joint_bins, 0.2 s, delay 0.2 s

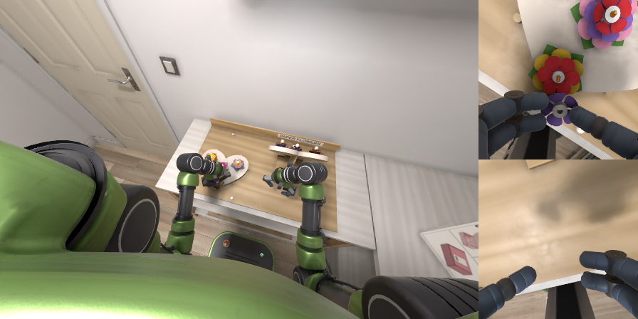R joints -14 -5 127 37 -101 128, 397 -73 111, 0 0 -100, -17 -99 0, 42, tips 0 -30 130, 12 29 131, -12 29 131. L joints 11 -18 133 37 -95 123, 365 207 81, 0 -1 -100, 55 -83 1, 20, tips 0 19 129, 12 -18 131, -12 -18 130. Torso joints 621. Base. Camera 96 19 811, 49 14 -86, 28 -96 0

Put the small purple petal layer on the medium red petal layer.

128 128 128 128 128 128 84 128 128 128 128 128 128 128 128 128 128 128 128 128 128 128 10 128 128 128 128 128 128 128 128 128 128 128 128 128
